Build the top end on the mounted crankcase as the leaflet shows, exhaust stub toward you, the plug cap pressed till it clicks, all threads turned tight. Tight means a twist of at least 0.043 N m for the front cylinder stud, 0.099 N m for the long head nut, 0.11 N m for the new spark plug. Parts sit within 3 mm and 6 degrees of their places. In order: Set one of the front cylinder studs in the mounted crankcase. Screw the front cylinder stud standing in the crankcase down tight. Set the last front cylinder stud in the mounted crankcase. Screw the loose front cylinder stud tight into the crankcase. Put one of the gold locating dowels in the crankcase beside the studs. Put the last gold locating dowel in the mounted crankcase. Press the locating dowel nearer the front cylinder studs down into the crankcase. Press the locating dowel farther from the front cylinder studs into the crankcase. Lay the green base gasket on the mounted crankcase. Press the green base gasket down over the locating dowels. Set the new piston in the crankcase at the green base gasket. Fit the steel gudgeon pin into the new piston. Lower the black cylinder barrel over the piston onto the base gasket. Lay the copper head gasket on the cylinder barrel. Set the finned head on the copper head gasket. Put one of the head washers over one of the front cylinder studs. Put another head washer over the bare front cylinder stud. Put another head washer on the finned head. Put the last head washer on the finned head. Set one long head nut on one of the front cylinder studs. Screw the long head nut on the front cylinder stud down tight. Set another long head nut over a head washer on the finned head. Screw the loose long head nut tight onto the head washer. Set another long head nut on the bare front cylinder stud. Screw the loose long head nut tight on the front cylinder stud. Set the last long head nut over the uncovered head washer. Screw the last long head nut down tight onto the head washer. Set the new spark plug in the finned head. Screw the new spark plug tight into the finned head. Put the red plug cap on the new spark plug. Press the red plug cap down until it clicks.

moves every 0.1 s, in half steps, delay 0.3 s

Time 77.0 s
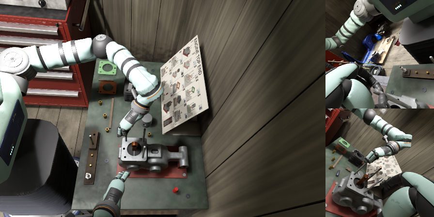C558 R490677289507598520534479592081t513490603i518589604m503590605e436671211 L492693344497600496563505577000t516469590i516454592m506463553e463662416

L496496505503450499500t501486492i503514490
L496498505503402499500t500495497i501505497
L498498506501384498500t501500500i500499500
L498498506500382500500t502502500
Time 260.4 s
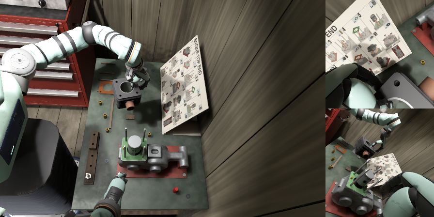C558 R491677290507598519534479592050t512497605i513582605m506537562e452700235 L498690392463593493410463480018t514475604i517444605m507443605e449669441

L499432436500552504500e529464449
L501434437500550504500e529464443
L498432438500550504500e527450438
L498434438500550504500e520444439
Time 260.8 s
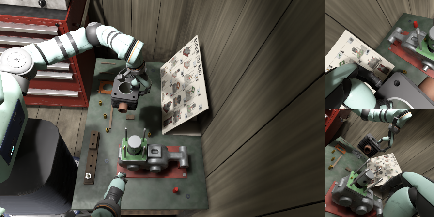C558 R491677290507598520534479592050t512497605i513582605m506537562e452700235 L498677378463593507409463517018t514475604i517444605m507443605e456661432

L499434436501550503500
L495442435501550503500
L496452433503552503500e515464424
L497460431503552503500
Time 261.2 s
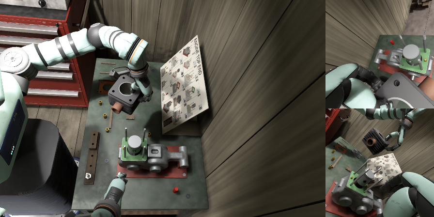C558 R491677290507598520534479592050t512497605i513582605m506537562e451699235 L499665365469593520422463550018t514475604i517444605m507443605e460651419

L496470429503550503500
L497484427503550503500
Re502504505 L496496424504550502500e509502419
L494502423504552502500e502494409
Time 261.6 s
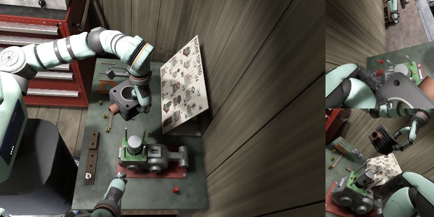C558 R491677290507598520534479592050t512497605i513582605m506537562e452700235 L500658350479593531447462576018t513475604i517445605m507443605e463647404

L495508426504550502500
L496518439504540500500
L494526458504528500500
L493514482504514500500
